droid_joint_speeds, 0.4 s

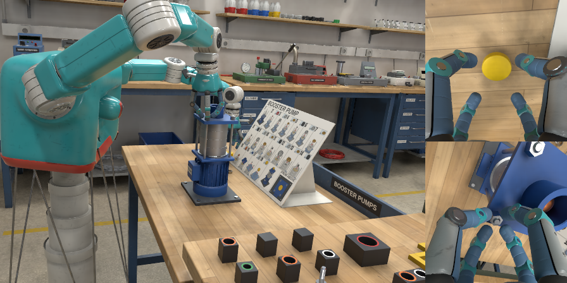R joints 121 53 -93 105 119 -70 72, 433 -86 272, 8 16 -98, 100 -2 8, 17, tips 0 -16 123, 17 0 123, 0 15 123, -15 0 122. L joints 79 61 -83 76 -85 75 -1, 552 360 54, 0 0 -100, 86 -52 0, 60, tips 0 37 123, 37 0 123, 0 -36 123, -36 0 123. Torso joints 348. Base. Camera 387 -1174 498, 6 96 -27, 100 -4 7

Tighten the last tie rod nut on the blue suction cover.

[-0.25, -0.01, 0.34, 0.01, -0.20, -0.21, -2.10, 0.83, 0.000, 0.006, 0.000, -0.006, 0.000, 0.000, 0.000, -0.005, 0.002, 0.006, 0.000, 0.003, 0.00, 0.00, 0.00, 0.00, 0.00, 0.00, 0.00, 0.53, 0.000, 0.000, 0.000, 0.000, 0.000, 0.000, 0.000, 0.000, 0.000, 0.000, 0.000, 0.000, 0.000, 0.000, 0.000, 0.000]
